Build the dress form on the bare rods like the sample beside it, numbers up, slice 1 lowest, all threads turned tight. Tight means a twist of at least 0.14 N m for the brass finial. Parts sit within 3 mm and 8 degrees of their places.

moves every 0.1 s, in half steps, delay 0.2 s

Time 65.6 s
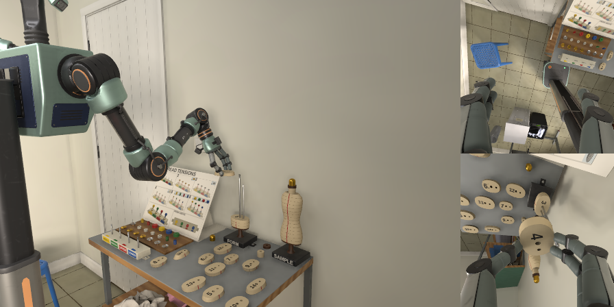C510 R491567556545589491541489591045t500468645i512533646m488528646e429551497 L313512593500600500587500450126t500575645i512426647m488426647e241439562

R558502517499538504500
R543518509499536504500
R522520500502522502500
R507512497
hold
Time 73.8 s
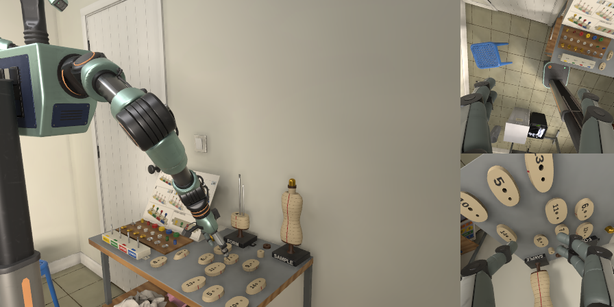C510 R486619484532590530448490585063t500460645i512539647m488539647e453510413 L313511593500600500587500450126t500575645i512426647m488426647e241438562

R485546443500486500500
R489538454500488500500
R493524470
R498508488500498500500
hold
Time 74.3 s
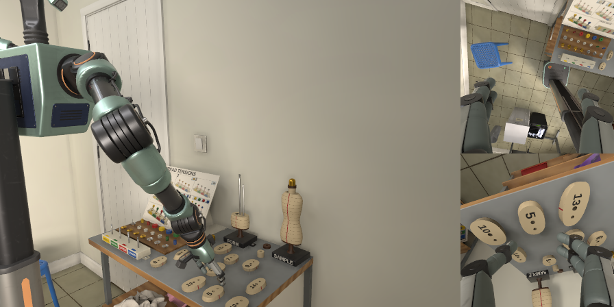C510 R483632468528590534438490578063t500460645i512539647m488539647e442515408 L313511593500600500587500450126t500575645i512426647m488426647e241438562

hold
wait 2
R498500502
hold
hold
R498520500
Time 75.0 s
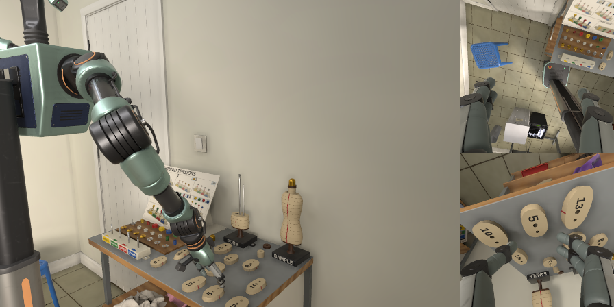C510 R482632468528590534437490577063t500460645i512539647m488539647e441516408 L313511593500600500587500450126t500575645i512426647m488426647e241438562

R498540500
R498546500
R498540500t500504500i500496500m500496500
R498530500t500512500i500488500m500488500
R498518500t500512500i500488500m500488500
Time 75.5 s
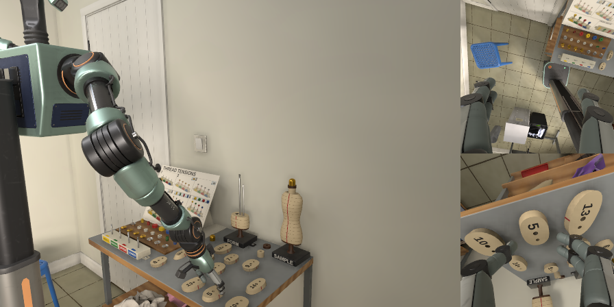C510 R482639468527590534438490577063t500460645i512539647m488539647e436524410 L313511593500600500587500450126t500575645i512426647m488426647e241438562

Rt500503500i500498500m500498500
R498502500t500506499i500496499m500496499
Rt500510497i500492498m500494498
Rt500511497i500491498m500493498
Rt500511498i500489498m500494499
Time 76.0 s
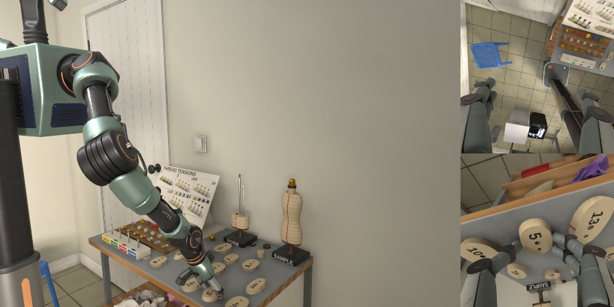C510 R482643468528590534437490577046t500468645i512531647m488530647e433528412 L312511593500600500587500450126t500575645i512426647m488426647e241438562

Rm500494499
R500498500
R500484498
R502466502
R504452523500508500500
R509444546500520500500
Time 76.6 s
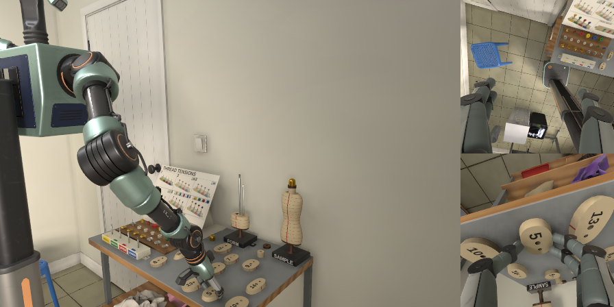C510 R482642468528590534438490578042t500470645i512531647m488527646e433527412 L313511593500600500587500450126t500575645i512426647m488426647e241438562

R514434563500530500500
R517428574500536500500
R516424577500540500500
R516426576500540500500
R515426573502538500500
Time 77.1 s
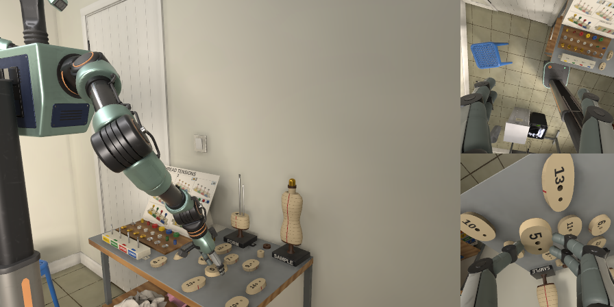C510 R485627480533590528453490588042t500470645i512531647m488527646e442520411 L313511593500600500587500450126t500575645i512426647m488426647e241438562

R515428571502538500500
R515428569500538500500
R515430571500536500500
R513432569500534500500
R513430569498534500500
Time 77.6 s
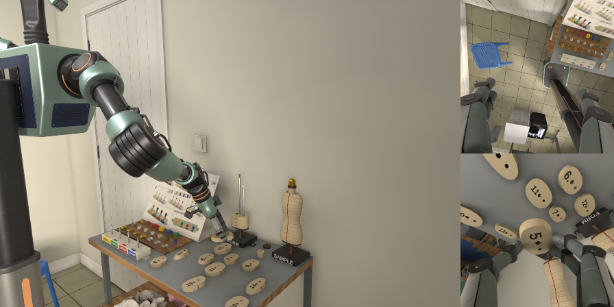C510 R490608499541590515487490599042t500470645i512531647m488527646e447526419 L313511593500600500587500450126t500575645i512426647m488426647e241438562

R515428571498536500500
R516430567498536498500
R518430568500534498500
R519426574500534498500
R524430577500534498500
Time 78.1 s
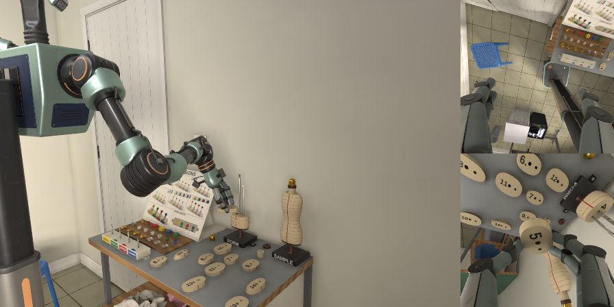C510 R494590518544590501519490598042t500470645i512531647m488527646e443545442 L313511593500600500587500450126t500575645i512426647m488426647e241438562

R528430581502534498500
R531436582503532496500
R535440585503530494500
R534448591503534494500
R530458594500538498500
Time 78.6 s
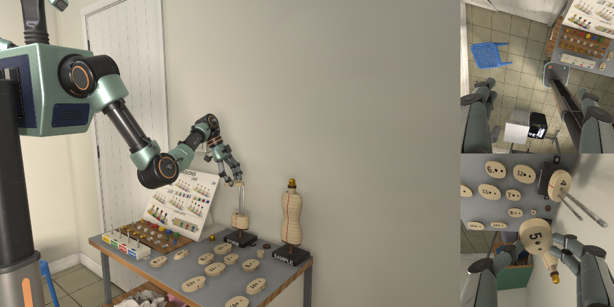C510 R501572539543590488548489587042t500470645i512531647m488527646e442550480 L313512593500600500587500450126t500575645i512426647m488426647e241438562

R515484583500538502500
R500512561497536504500
R495522532497524504500
R497514508
hold
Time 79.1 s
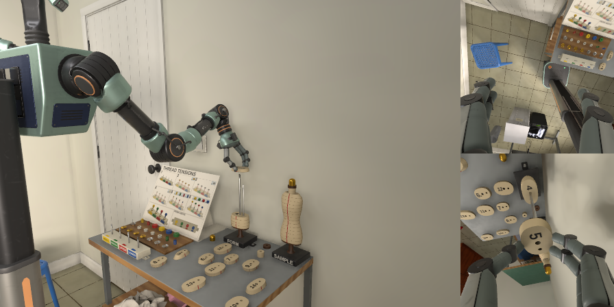C510 R506566561536589474573490567042t500470645i512531647m488527646e443536512 L313512593500600500587500450126t500575645i512426647m488426647e241439562

hold
R501500496
hold
hold
hold
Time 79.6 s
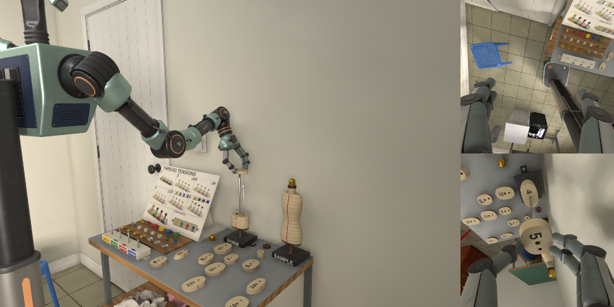C510 R506568562535590473576490564042t500470645i512531647m488527646e443535514 L313511593500600500587500450126t500575645i512426647m488426647e241439562

hold
R501496494
hold
hold
hold
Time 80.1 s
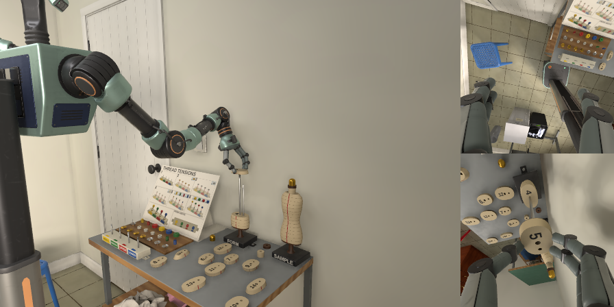C510 R506568562535590473576490564042t500470645i512531647m488527646e443535513 L313511593500600500587500450126t500575645i512426647m488426647e241439562

R497500495502500500500
R497500493
R497502493502500500500
R499502496
R498504498
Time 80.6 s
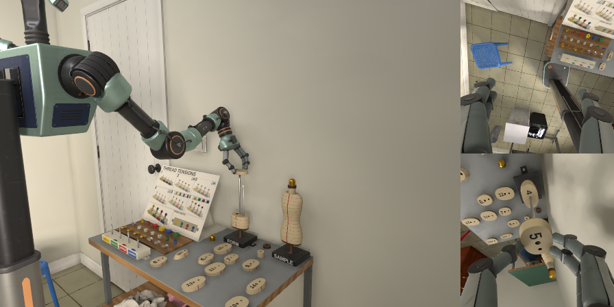C510 R506568561535590473576490564042t500470645i512531647m488527646e443536513 L313512593500600500587500450126t500575645i512426647m488426647e241439562

R500506498
R500510498
R500512498
hold
hold
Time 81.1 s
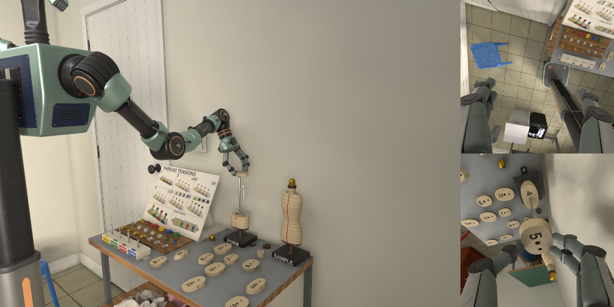C510 R506570561535590474576490564042t500470645i512531647m488527646e443536512 L313511593500600500587500450126t500575645i512426647m488426647e241439562

R499498496
hold
R500502498
R500518498
R498534498
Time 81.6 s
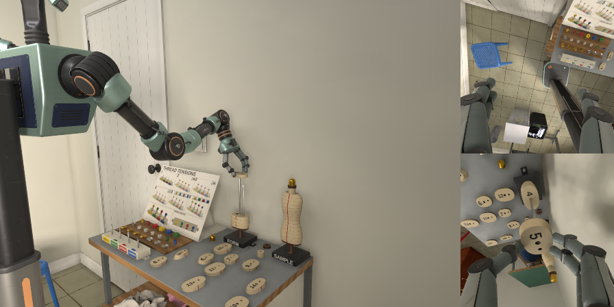C510 R505571561535590474576490564042t500470645i512531647m488527646e442537512 L313511593500600500587500450126t500575645i512426647m488426647e241439562

R498540498
R500540498
R501544496
R499554496
R498570498502500500500
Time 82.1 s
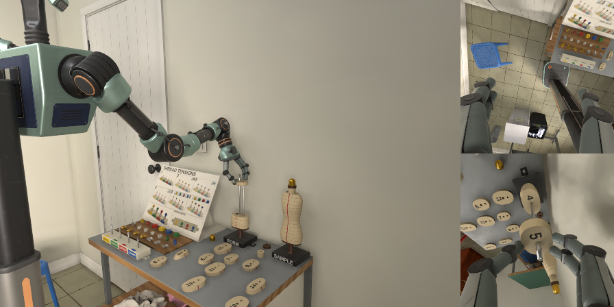C510 R506580561535590473576490564042t500470645i512531647m488527646e441538511 L313511593500600500587500450126t500575645i512426647m488426647e241439562

R500584500
R500592498
R498588498
R498576498
R498558500
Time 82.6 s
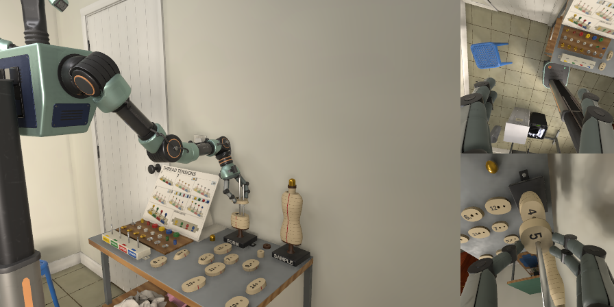C510 R506602561534590473576490564042t500470645i512531647m488527646e440538511 L313511593500600500587500450126t500575645i512426647m488426647e241439562

R498538498
R498520498t500507499i500492499m500495499
Rt500502500i500497500m500498500
R500500498t500499500i500501500m500501500
Rt500498500i500502500m500503500
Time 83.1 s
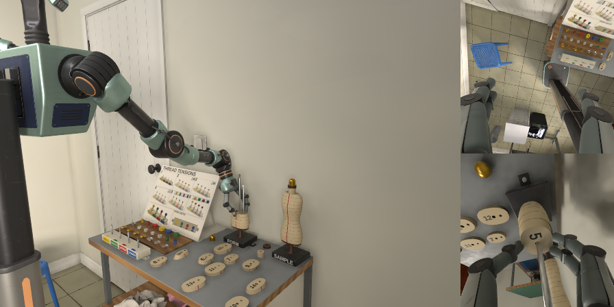C510 R505613561535590474576490564042t500470645i512531647m488527646e441535515 L313511593500600500587500450126t500575645i512426647m488426647e241439562

Rt500497500i500503500m500504500
Rt500496500i500504500m500505500
Ri500503500
Ri500501500m500503500
Rm500503500
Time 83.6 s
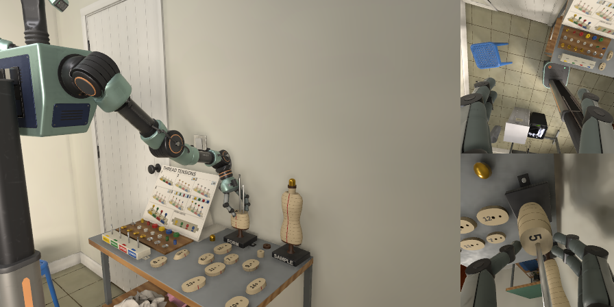C510 R505614562534590474576490564050t500466646i512535647m488531646e441535515 L313512593500600500587500450126t500575645i512426647m488426647e241439562

hold
hold
hold
R500490498t500495500i500504500m500505501
R498482498500498500500
R499466496500484500500
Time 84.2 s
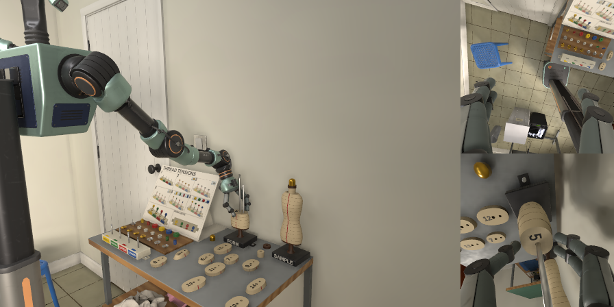C510 R505614561534590474576490564054t500464646i512535647m488534646e441535515 L313511593500600500587500450126t500575645i512426647m488426647e241439562

R499450494500470500500m500502500
R499428494500462500500
R499414494500462500500t500501500i500499500m500499500
R501406494500460500500
R501406496500460500500
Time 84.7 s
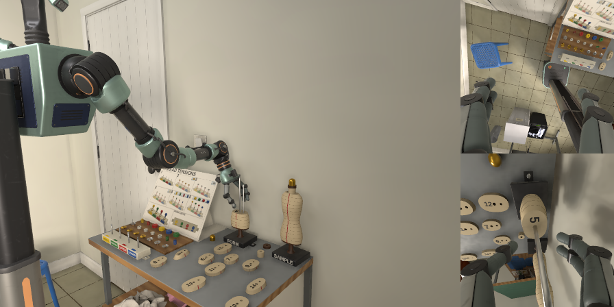C510 R505601561539590482560489579062t500460646i512539647m488539647e438543507 L313511593500600500587500450126t500575645i512426647m488426647e241439562

R503406496498462500500
R503410496498462500500
R501420496500462500500
R497434493500462500500
R481452479500464500500
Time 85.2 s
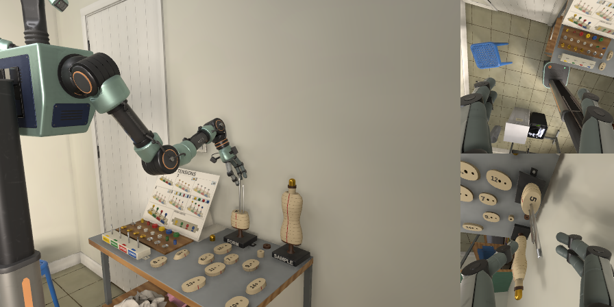C510 R506577561543590497528489595061t500461646i512538647m488538647e439546499 L313512593500600500587500450126t500575645i512426647m488426647e241439562

R464466462500464500500
R452490448500464500500
R449512441500466500500
R449536437500468500500
R455554440500470502500
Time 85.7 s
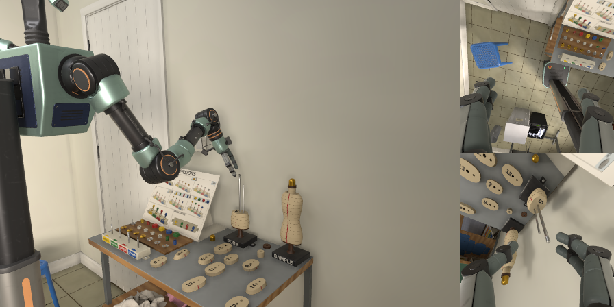C510 R498568554542590512495489599061t500461646i512538647m488538647e441549485 L313511593500600500587500450126t500575645i512426647m488426647e241439562

R462572447500470502500
R467582452500470500500
R469590455500468500500
R468594456500468500500
R470596459500466500500
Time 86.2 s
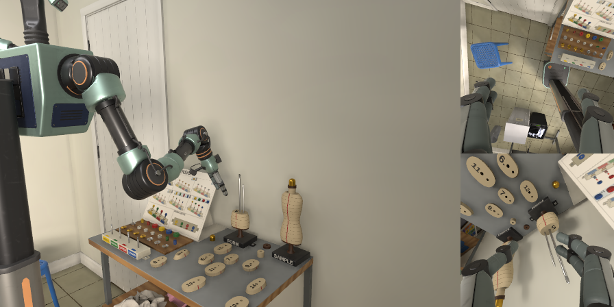C510 R487586540538590523468490594061t500461646i512538647m488538647e438552457 L313511593500600500587500450126t500575645i512426647m488426647e241438562

R470596459500466500500
R470600457500464500500
R470596461502464500500
R470594461502466500500
R471586463500468500500
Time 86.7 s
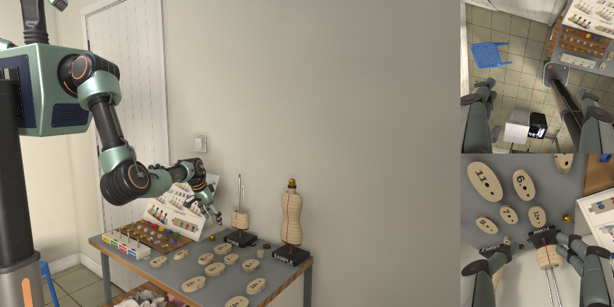C510 R479612530529590533440490579061t500461646i512538647m488538647e431550440 L313511593500600500587500450126t500575645i512426647m488426647e241438562

R475576468500470500500
R480556474502476500500
R488532484
R497510493500496500500
hold
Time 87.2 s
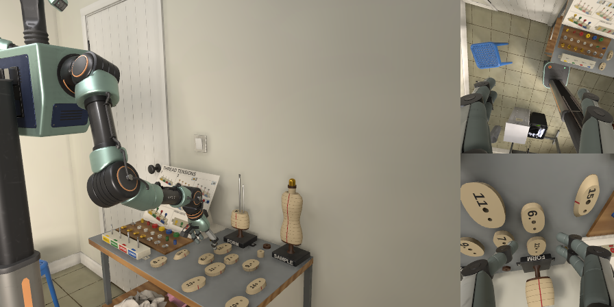C510 R472631522519590540422489561061t500461646i512538647m488538647e425549435 L313511593500600500587500450126t500575645i512426647m488426647e241438562

hold
R498520500
R498540500498500500500
R498546498
R500540498t500504500i500496500m500496500
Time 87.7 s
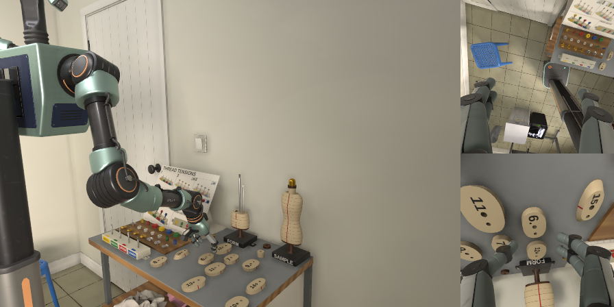C510 R472635522519590540421490561061t500461646i512538647m488538647e424550436 L313511593500600500587500450126t500575645i512426647m488426647e241438562

R500530498t500512500i500488500m500488500
R500518498t500512500i500488500m500488500
Rt500503499i500497499m500497499
Rt500506499i500495499m500495499
R498500498t500510497i500492498m500494498
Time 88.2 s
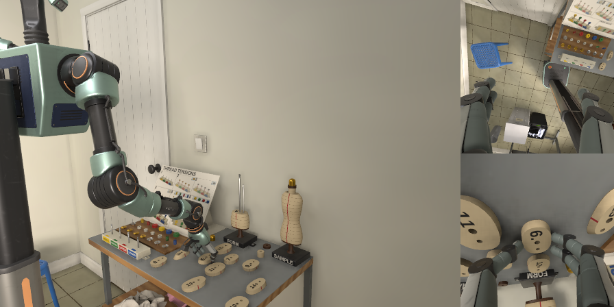C510 R473643522519590539421490561042t500470646i512529647m488528647e422553441 L313511593500600500587500450126t500575645i512426647m488426647e241438562

Rt500511497i500490498m500492498
Rt500510498i500489498m500494499
Rt500510498i500488498m500495499
R500496498
R500482498t500507498i500491498m500497499
R500464500500504500500
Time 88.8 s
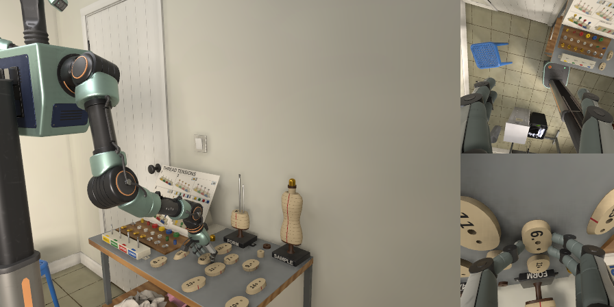C510 R472643522519590539421490561038t500472645i512529647m488524646e422553441 L313512593500600500587500450126t500575645i512426647m488426647e241438562

R507446507500514500500
R512436514502526500500
R517428521502534500500
R518424525500538500500
R520424527500540500500
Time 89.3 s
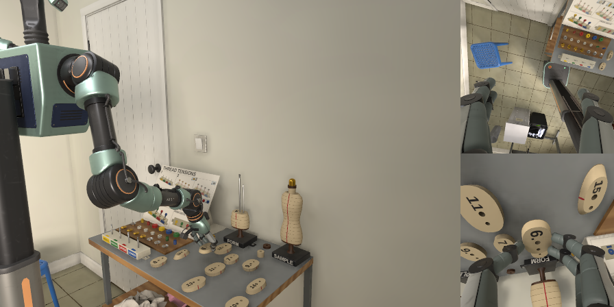C510 R474631524524590537430490571038t500472645i512529647m488524646e423551438 L313511593500600500587500450126t500575645i512426647m488426647e241438562

R520426526500540500500
R520426526500538500500
R520426526500538500500
R519424523500540500500
R519428521500538500500
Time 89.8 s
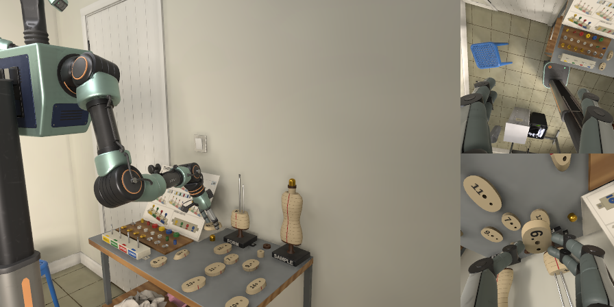C510 R480612531535590526459490591038t500472645i512529647m488524646e425553443 L313512593500600500587500450126t500575645i512426647m488426647e241438562

R519428523500536500500
R518424525500538500500
R519424523500538500500
R519424523500538500500
R519426521500536500500
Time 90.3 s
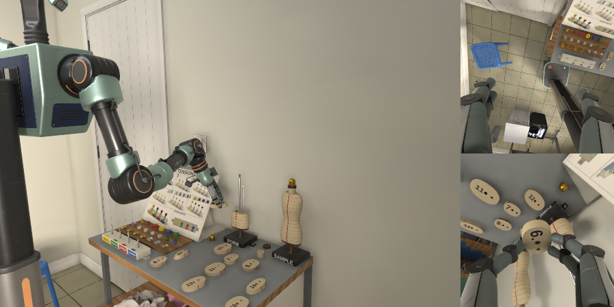C510 R485593537541590513493489599038t500472645i512529647m488524646e428555457 L313511593500600500587500450126t500575645i512426647m488426647e241438562

R519428523500536500500
R522432526500536500500
R527438533500536498500
R536444540500536498500
R541452549502536498500
